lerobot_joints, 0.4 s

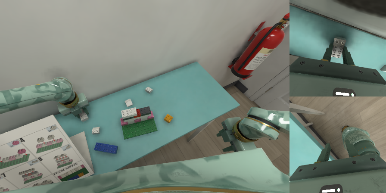R joints 58 87 -107 138 -155 70 -42, 202 -343 71, 1 1 -100, -100 3 -1, 48. L joints 70 43 -102 90 90 -73 96, 442 251 20, 0 0 -100, 37 -93 0, 30. Torso joints 397. Base. Head -9 57. Camera 115 -11 620, 53 -8 -84, -15 -99 0
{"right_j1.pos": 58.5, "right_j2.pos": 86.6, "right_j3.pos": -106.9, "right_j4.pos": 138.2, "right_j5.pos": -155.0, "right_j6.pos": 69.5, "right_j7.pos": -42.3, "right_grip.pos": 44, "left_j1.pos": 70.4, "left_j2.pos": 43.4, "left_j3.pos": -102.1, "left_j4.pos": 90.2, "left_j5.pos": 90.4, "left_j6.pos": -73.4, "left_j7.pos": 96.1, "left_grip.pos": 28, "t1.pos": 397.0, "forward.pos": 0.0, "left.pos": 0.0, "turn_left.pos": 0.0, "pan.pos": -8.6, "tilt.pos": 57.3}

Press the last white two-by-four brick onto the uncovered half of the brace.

{"right_j1.pos": 58.5, "right_j2.pos": 86.6, "right_j3.pos": -106.8, "right_j4.pos": 138.1, "right_j5.pos": -154.9, "right_j6.pos": 69.4, "right_j7.pos": -42.4, "right_grip.pos": 44, "left_j1.pos": 75.2, "left_j2.pos": 42.6, "left_j3.pos": -102.0, "left_j4.pos": 98.4, "left_j5.pos": 93.6, "left_j6.pos": -80.4, "left_j7.pos": 93.2, "left_grip.pos": 19, "t1.pos": 397.0, "forward.pos": 0.0, "left.pos": 0.0, "turn_left.pos": 0.0, "pan.pos": -8.6, "tilt.pos": 57.2}
